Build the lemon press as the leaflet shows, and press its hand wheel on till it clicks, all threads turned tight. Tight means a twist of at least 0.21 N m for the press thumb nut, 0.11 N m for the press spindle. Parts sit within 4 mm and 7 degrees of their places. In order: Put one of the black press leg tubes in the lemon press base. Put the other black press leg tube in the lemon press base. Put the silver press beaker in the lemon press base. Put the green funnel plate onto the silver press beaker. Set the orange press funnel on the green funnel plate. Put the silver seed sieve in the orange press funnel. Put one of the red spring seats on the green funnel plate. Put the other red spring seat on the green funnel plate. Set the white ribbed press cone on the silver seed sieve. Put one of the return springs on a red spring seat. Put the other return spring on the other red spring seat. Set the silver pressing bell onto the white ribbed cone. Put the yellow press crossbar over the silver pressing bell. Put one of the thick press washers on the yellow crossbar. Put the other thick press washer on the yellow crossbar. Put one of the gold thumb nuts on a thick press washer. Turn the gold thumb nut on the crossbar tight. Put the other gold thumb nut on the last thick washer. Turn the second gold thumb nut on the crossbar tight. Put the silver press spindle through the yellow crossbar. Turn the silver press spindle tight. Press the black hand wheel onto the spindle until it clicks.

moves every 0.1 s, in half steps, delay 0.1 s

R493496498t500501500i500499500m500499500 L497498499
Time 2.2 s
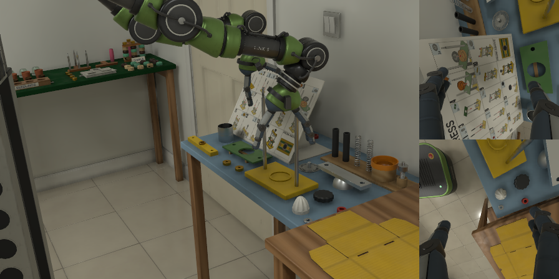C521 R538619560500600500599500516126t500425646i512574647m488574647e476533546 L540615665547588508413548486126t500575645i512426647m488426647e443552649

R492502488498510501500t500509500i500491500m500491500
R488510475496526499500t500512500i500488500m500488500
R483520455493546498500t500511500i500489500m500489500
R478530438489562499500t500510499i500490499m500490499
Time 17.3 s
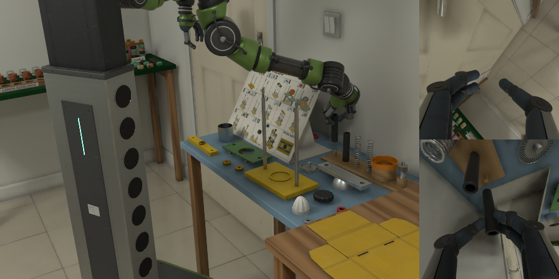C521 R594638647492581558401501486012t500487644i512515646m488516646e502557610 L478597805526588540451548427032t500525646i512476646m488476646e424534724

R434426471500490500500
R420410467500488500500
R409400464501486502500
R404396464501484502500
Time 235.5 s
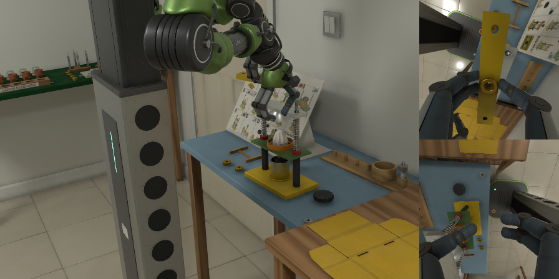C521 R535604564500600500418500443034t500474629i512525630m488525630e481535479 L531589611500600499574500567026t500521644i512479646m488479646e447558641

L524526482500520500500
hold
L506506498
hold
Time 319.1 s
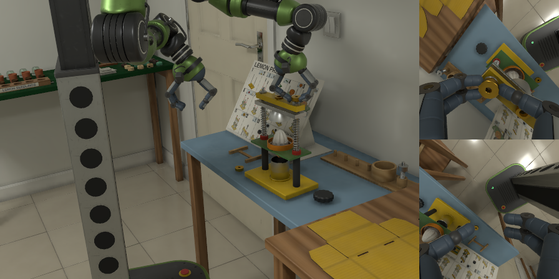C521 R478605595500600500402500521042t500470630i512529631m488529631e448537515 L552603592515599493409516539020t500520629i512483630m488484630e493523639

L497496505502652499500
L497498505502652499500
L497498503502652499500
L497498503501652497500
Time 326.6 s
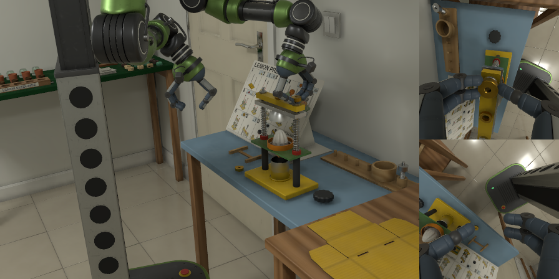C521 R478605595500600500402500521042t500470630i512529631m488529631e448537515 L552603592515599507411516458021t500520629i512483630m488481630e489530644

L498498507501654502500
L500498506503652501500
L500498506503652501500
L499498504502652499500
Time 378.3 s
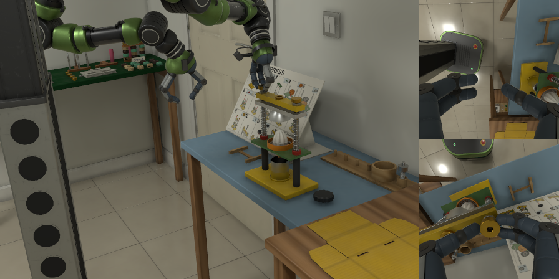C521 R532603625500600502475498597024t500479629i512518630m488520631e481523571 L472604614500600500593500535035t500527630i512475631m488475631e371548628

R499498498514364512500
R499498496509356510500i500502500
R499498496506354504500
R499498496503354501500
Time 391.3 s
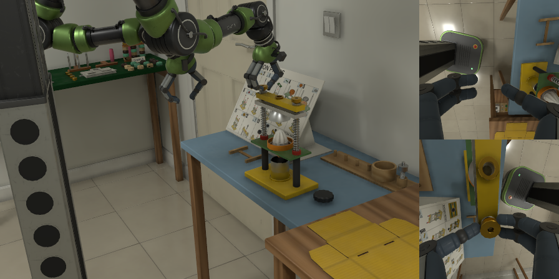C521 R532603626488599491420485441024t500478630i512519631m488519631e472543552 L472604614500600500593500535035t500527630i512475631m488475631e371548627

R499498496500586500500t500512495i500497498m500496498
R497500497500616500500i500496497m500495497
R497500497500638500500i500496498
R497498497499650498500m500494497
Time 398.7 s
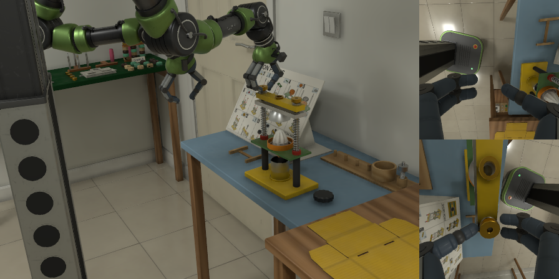C521 R532604625488599491422485439032t500475630i512524631m488524630e472543551 L472604614500600500593500535035t500527630i512475631m488475631e371548627

R497498499500506500500t500505500i500495500m500495500
R497500497500510500500t500499500i500495500m500501500
R497500497500528500500t500501499i500497499m500499499
R497500497500550500500t500504498m500496499
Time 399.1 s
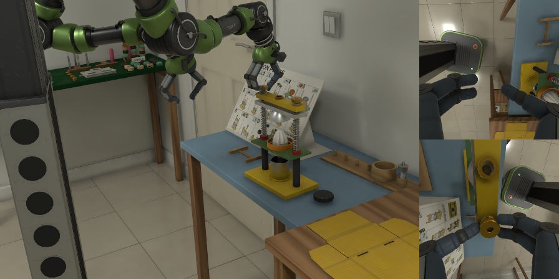C521 R532604626488599491421485441024t500478630i512519631m488518631e472543551 L472604614500600500593500535035t500527630i512475631m488475631e371548627

R499500496500586500500t500508496i500497498m500494498
R499500496500616500500i500498499
R499498496499638498500i500497498
R499498496497648499500t500508497m500495498
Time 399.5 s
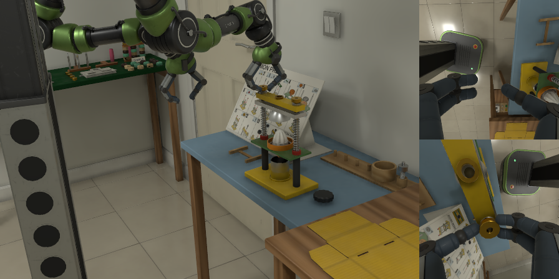C521 R532604626485599495407485467022t500478629i512517630m488517630e472542553 L472604614500600501593500535035t500527630i512475631m488475631e371548627

R499498496497652499500t500509496i500496498
R499498496497652499500m500494497
R499498496499652498500
R497498497497652499500i500495498m500493497
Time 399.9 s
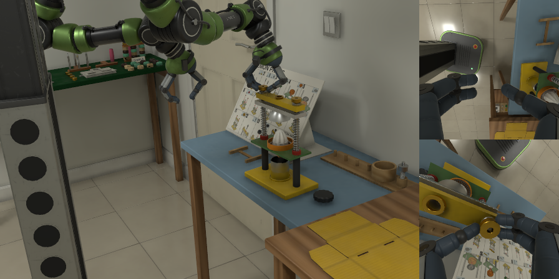C521 R532604626487599509417484554022t500479629i512517630m488517630e475536560 L472604614500600501594500535035t500527630i512475631m488475631e371548627

R499498496497652499500
R499498498498652501500
R499498496498652501500
R499498496498652501500
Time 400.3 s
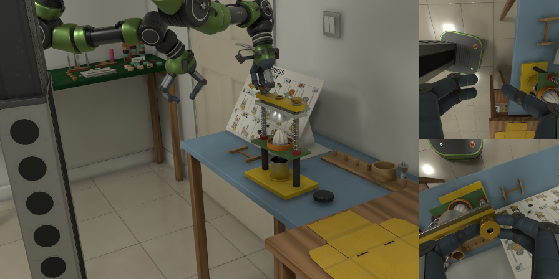C521 R532604626498599515485485598021t500479629i512517630m488517630e481528566 L472604614500600501594500535035t500527630i512475631m488475631e371548627

R499498496498652501500
R499498496500652500500
R499498498500652500500
R499498496500652500500
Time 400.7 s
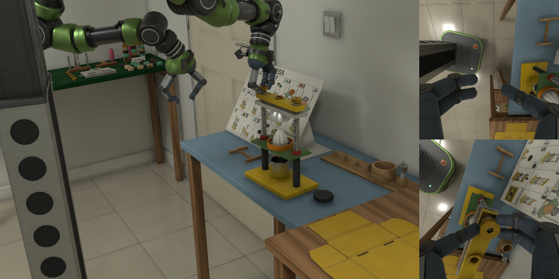C521 R532604626510599512562485577021t500479629i512517630m488517630e486523568 L472604614500600500593500535035t500527630i512475631m488475631e371548627

R499498496501652502500
R499498496501652502500
R499498496503654501500
R499498496502654499500
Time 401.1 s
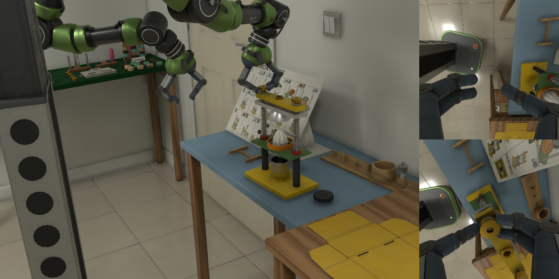C521 R532604626515599502598485515021t500479629i512517630m488517630e486528563 L472604614500600500593500535035t500527630i512475631m488475631e371548627

R499498496502654499500
R499498496502652499500
R499498496502652499500
R499498496502652499500
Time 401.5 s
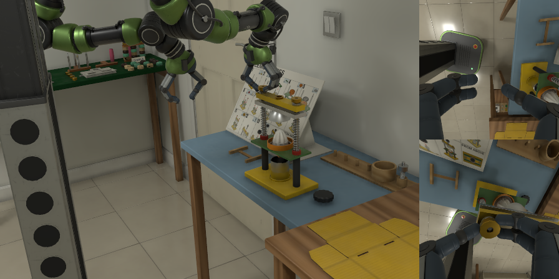C521 R532604626512599489576484437021t500479629i512517630m488517630e481536556 L472604614500600500593500536035t500527630i512475631m488475631e371548627

R499498496502652499500
R499498496503648497500
R499498496503628497500
R499498496503600495500
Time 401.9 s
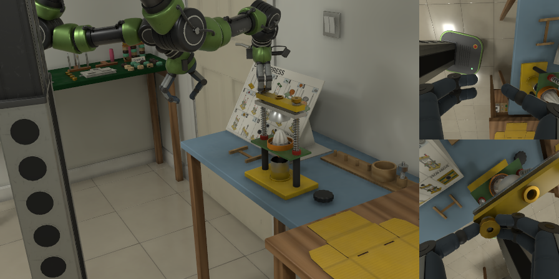C521 R532604625498599484494484401021t500479629i512517630m488517630e476541551 L472604614500600500593500535035t500527630i512475631m488475631e371548627

R499498496501564497500
hold
hold
R499498496
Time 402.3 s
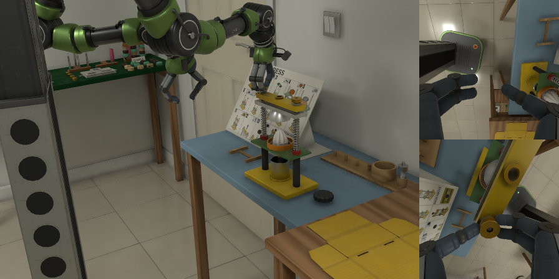C521 R532604626492599488452485414021t500479629i512517630m488517630e473543550 L472604614500600501594500535035t500527630i512475631m488475631e371548627

hold
hold
R499498496499496496500t500504498i500498499m500496498
R499498496499492498500t500501500i500499500m500499500
R499498496499472498500t500498500i500501500m500501500
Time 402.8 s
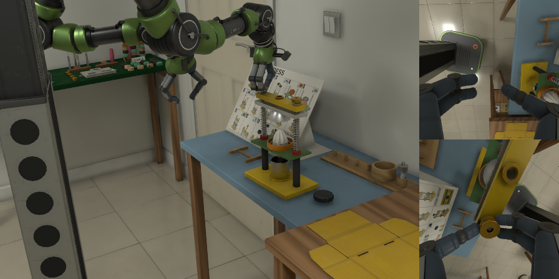C521 R532604626492599488451485414022t500479629i512518630m488517630e473543550 L472604614500600500593500535035t500527630i512475631m488475631e371548627

R499498496499450498500t500497500i500503500m500503500
R499498496499412498500t500497500i500504500m500504500
R499498496500382500500
R499496498500362500500t500499500i500503500m500504500
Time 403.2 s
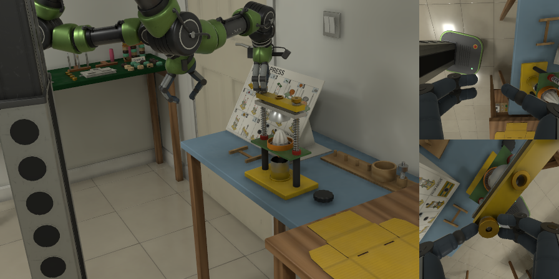C521 R532604625497599485480485403028t500475629i512521631m488520630e474543550 L472604614500600501593500535035t500527630i512475631m488475631e371548627

R500496500503352501500t500501500
R500496500503348501500t500501500
R500498500503348501500
R497498499503348501500
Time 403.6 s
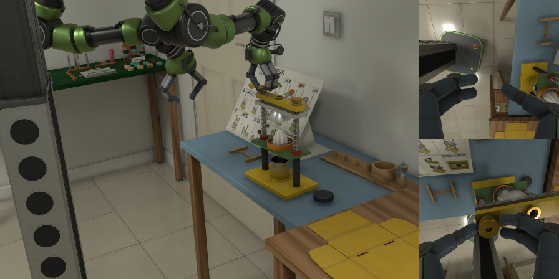C521 R532604625509599487556484419031t500476629i512523631m488523630e479539553 L472604614500600501593500536035t500527630i512475631m488475631e371548627

R497496499501348502500
R497496499501348502500
R497496499501348502500
R497498499501348502500
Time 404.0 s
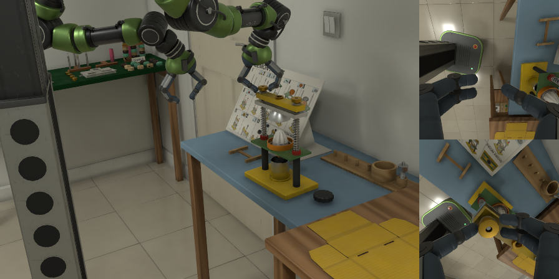C521 R533604625515599496596484477031t500476629i512523631m488523630e484531560 L472604614500600501593500535035t500527630i512475631m488475631e371548627

R496498499501348502500
R495496497498348501500
R495496497498348501500
R496498495498346501500
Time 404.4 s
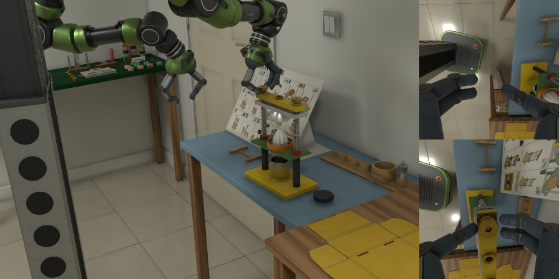C521 R533604626512599510575484565031t500476629i512523631m488523630e486524566 L472604614500600501593500535035t500527630i512475631m488475631e371548627

R497498497498346501500
R497498497498348501500
R496498495498348501500
R496498495497348499500
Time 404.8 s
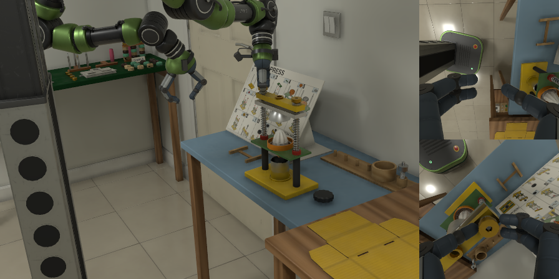C521 R532604626500599516501484599031t500476629i512523631m488523630e483525567 L472604614500600500593500535035t500527630i512475631m488475631e371548627

R496498495499348498500
R496498495499348498500
R498498494499348498500
R498498494499346498500
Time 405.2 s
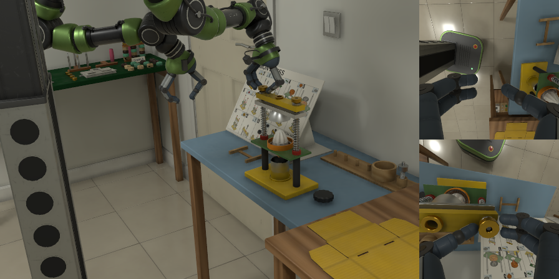C521 R532604626488599511427484567031t500476629i512523631m488523630e477533563 L472604614500600500593500535035t500527630i512475631m488475631e371548627

R499498496499346498500
R499498496499348498500
R501498496501352497500
R501498497501374497500
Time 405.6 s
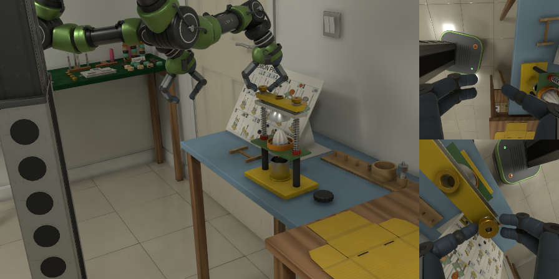C521 R531604626484599498402484490031t500476629i512523631m488523630e472540556 L472604614500600500593500535035t500527630i512475631m488475631e371548627

R501498497501400497500
R501496497501438497500
R501498496502468499500
hold
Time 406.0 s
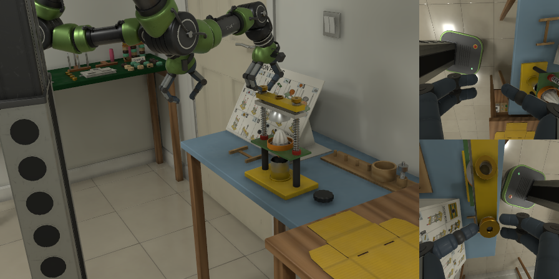C521 R532604626488599491420485441031t500476629i512523631m488523630e472543552 L472604614500600500593500535035t500527630i512475631m488475631e371548627

hold
hold
hold
R497498499500502500500t500505500i500495500m500495500
R497498499500504500500
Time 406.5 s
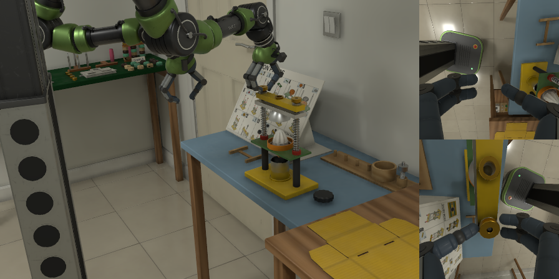C521 R532604625488599491422485439031t500476629i512523631m488523630e472543551 L472604614500600500593500535035t500527630i512475631m488475631e371548627

R497498499500506500500t500505500i500495500m500495500
R499498496500510500500t500499500i500495500m500495500
R499498496500528500500t500501500i500499500m500499500
R497498497500550500500t500504498i500498499m500498499
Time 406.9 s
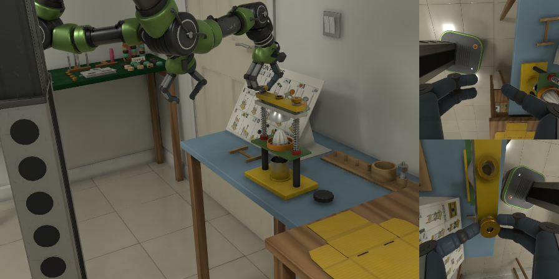C521 R532604626488599491421485441023t500479630i512519631m488519631e472543551 L472604614500600500593500535035t500527630i512475631m488475631e371548627

R499500496500586500500t500509496i500497498m500496498
R497500497500616500500t500510495i500495497m500494497
R497498497500638500500
R497498497499648498500i500495498
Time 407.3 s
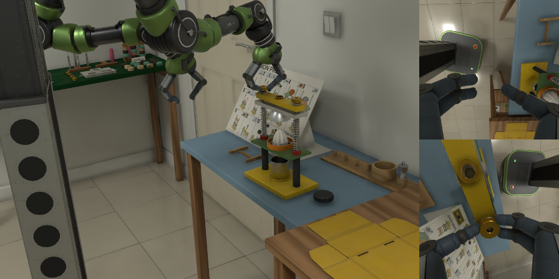C521 R532604625485599495407485467021t500480629i512517630m488518631e472542554 L472604614500600501593500535035t500527630i512475631m488475631e371548627

R497498497499652498500t500509496
R497498499497654499500
R499498498497654499500
R499498498497654499500
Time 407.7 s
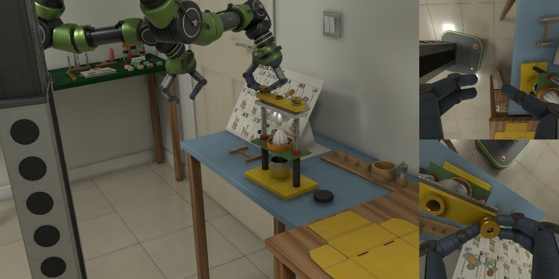C521 R532604626487599509417484553020t500480629i512517630m488518630e475537560 L472604614500600501594500535035t500527630i512475631m488475631e371548627

R499498498497652499500
R499496498498652501500
R499496498499652503500
R499496498499652503500
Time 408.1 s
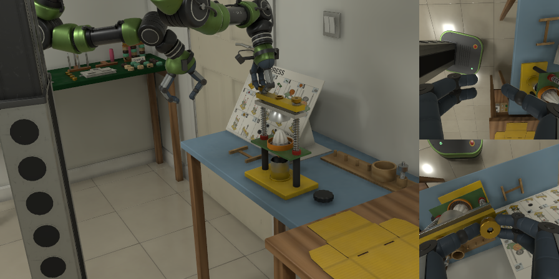C521 R532604626498599516485484598020t500481629i512517630m488518630e480528566 L472604614500600501593500535035t500527630i512475631m488475631e371548627

R499498498499652503500
R499498498499652503500
R499496498501654502500
R499496498501654502500
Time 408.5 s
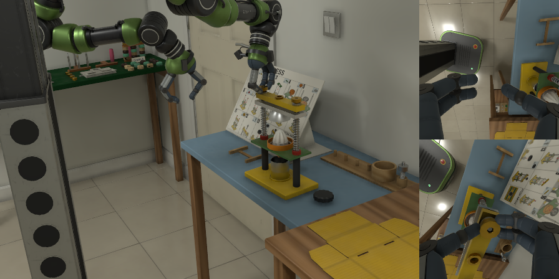C521 R532604626510599512562485577020t500481629i512517630m488518630e486523568 L472604614500600501593500536035t500527630i512475631m488475631e371548627

R499498498501654502500
R499498498503654501500
R499498496503654501500
R499498496503654501500
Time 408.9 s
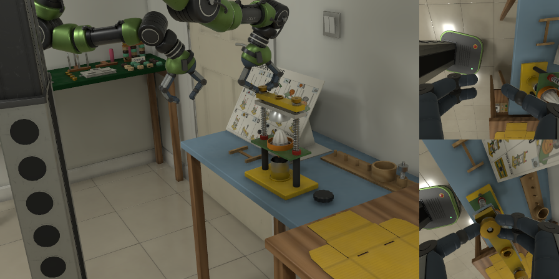C521 R532604626516599501598484515020t500481629i512517630m488518630e485528563 L472604614500600500593500536035t500527630i512475631m488475631e371548627

R499498496503652501500
R499498496504652501500
R499498496504654501500
R499498496504654501500
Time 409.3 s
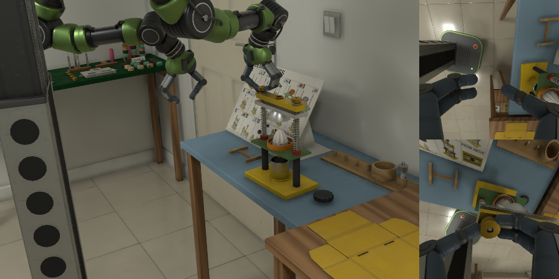C521 R532604626511599488570483430020t500481629i512517630m488518630e481536556 L472604614500600500593500536035t500527630i512475631m488475631e371548627

R499498496504654499500
R499498496504648499500
R499498496503628497500
R499498496503600497500
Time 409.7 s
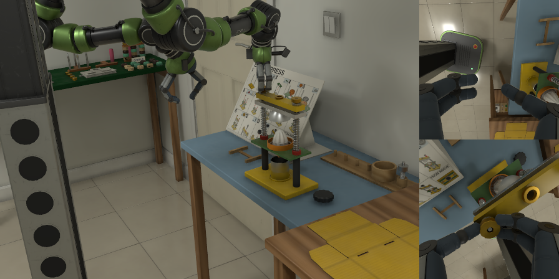C521 R532604626498599484494484402020t500480629i512517630m488518630e475541551 L472604614500600500593500535035t500527630i512475631m488475631e371548628

R499498496503564497500
hold
hold
hold
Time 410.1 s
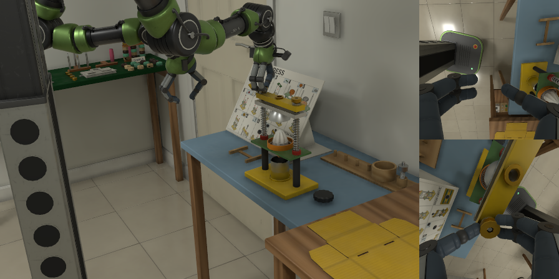C521 R532604626493599487452485413020t500481629i512517630m488518630e473543550 L472604614500600500594500535035t500527630i512475631m488475631e371548628

hold
R497498497500500500500
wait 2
R497498497500498500500t500504498i500497499m500497499
R497498497500492500500t500499500i500499500m500499500
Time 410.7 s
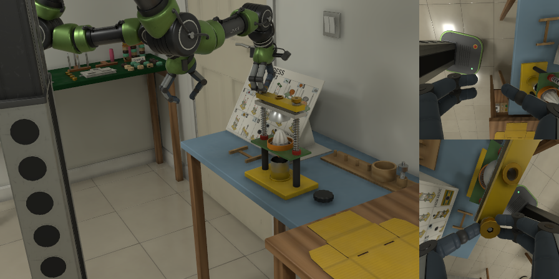C521 R532604626492599487450485414020t500481629i512517630m488518630e473543550 L472604614500600500593500535035t500527630i512475631m488475631e371548627

R497498497500472500500t500498500i500501500m500502500
R497498497500448500500t500498500i500503500m500503500
R497498497500414500500t500497500i500504500m500505500
R499498496500384500500i500504500
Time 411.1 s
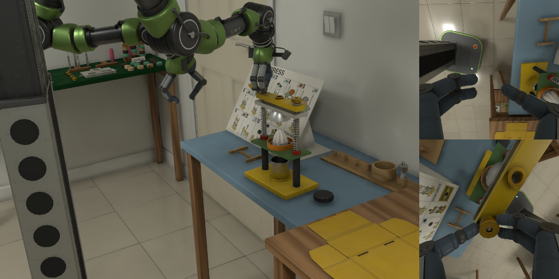C521 R532604625494599486461485409024t500478629i512518630m488519630e473543550 L472604614500600501593500535035t500527630i512475631m488475631e371548627

R499498498502364499500
R499498498503354501500
R498498501503350501500t500499500
R500496500503350501500
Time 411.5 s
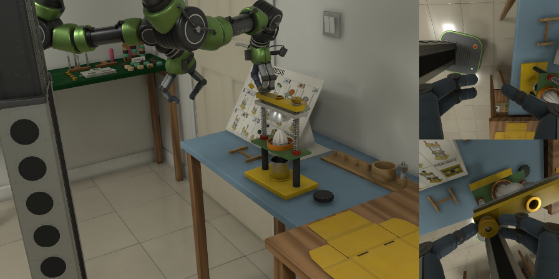C521 R532604625506599485536484408030t500476629i512522630m488523631e477540552 L472604614500600500593500536035t500527630i512475631m488475631e371548627

R500496500503350501500t500500499
R498496501501350502500
R497496499501350502500t500501500i500501500
R496496499501350502500
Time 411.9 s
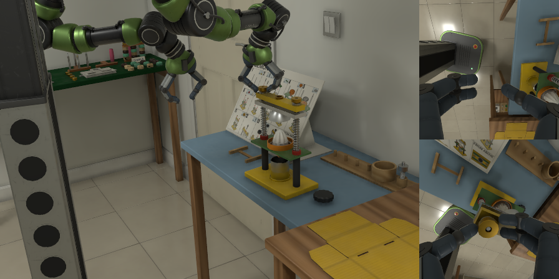C521 R533604625515599494592484465030t500475629i512522630m488523631e483533558 L472604614500600501593500535035t500527630i512475631m488475631e371548627

R497498497501350502500t500500501
R497498499499350503500
R495498497498350501500
R495496497498350501500
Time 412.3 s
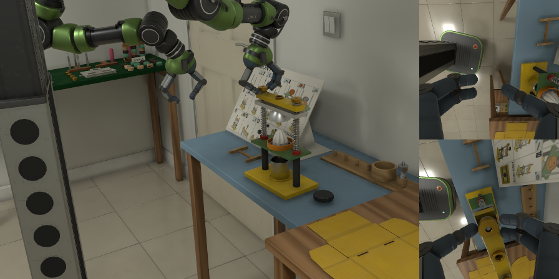C521 R533604626514599507588484545031t500475629i512523631m488523631e486526565 L472604614500600501593500535035t500527630i512475631m488475631e371548627

R495496497498350501500
R497496497498350501500
R497498497498350501500
R496498495498350501500
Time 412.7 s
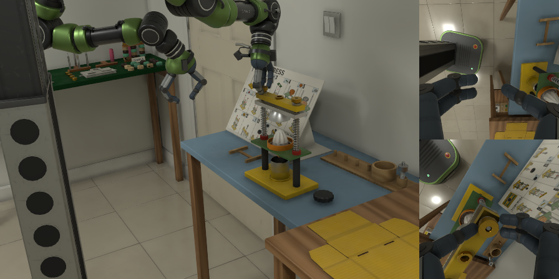C521 R532604626504599515526484595031t500475630i512523631m488523631e484524568 L472604614500600500593500535035t500527630i512475631m488475631e371548627

R496498495498348501500
R498498494497352499500
R498498494499374498500
R498498494499400498500
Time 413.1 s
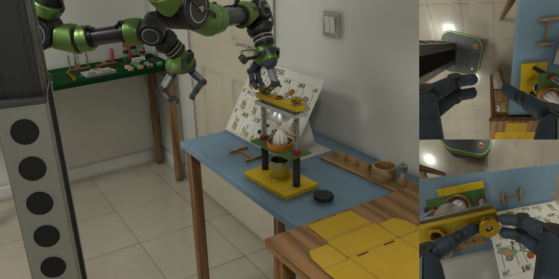C521 R532604626492599513448485584031t500475629i512523631m488523631e479531565 L472604614500600500593500535035t500527630i512475631m488475631e371548627

R499498496499438498500
hold
hold
hold
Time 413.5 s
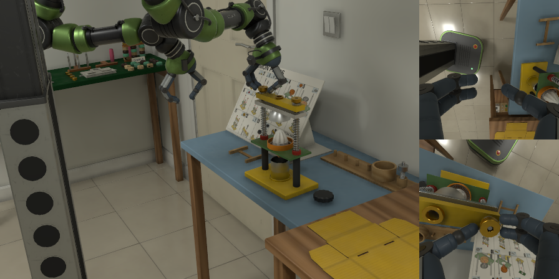C521 R532604626488599509422485561031t500475629i512523631m488523631e476535561 L472604614500600500593500535035t500527630i512475631m488475631e371548627

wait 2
R497498497500502500500t500505500i500495500m500495500
R497498497500504500500
R497498497500506500500t500505500i500495500m500495500
R499498496500510500500t500499500i500498500m500495500
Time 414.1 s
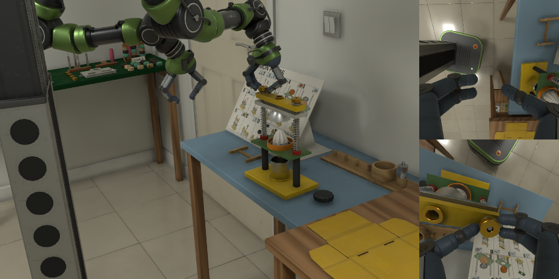C521 R532604626489599509422486561025t500478630i512520631m488520631e475535561 L472604614500600501593500535035t500527630i512475631m488475631e371548627

R499498496500528500500t500503498i500498499m500498499
R499500496500550500500t500510495i500493497m500494497
R499500496500580500500t500514492i500491495m500492495
R497498497502606499500t500512493i500491496
